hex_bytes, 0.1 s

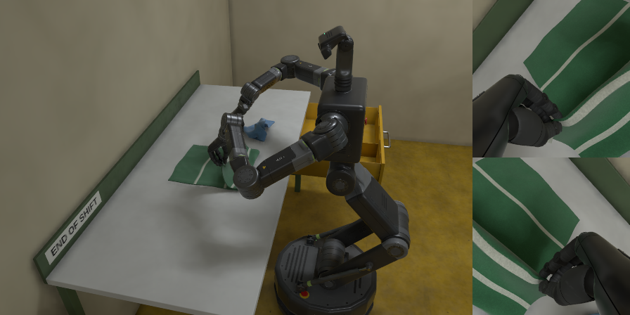R -32 1002 1697, 21 98 -4, -96 22 16, 1, tips 16 36 125, 23 52 126, 3 51 126, -12 47 122, -27 49 110. L -104 1002 1466, 19 98 -9, 88 -21 -41, 0, tips 15 -40 125, 22 -54 126, 4 -52 125, -12 -47 122, -28 -49 110. Base. Camera 1932, -3 56 83, 100 5 0

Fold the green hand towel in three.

800800800800800800FFF800800800800800800800800800800800800800800800800800800800800800FFF80080080080080080080080080080080080080080080083F7FF7FD
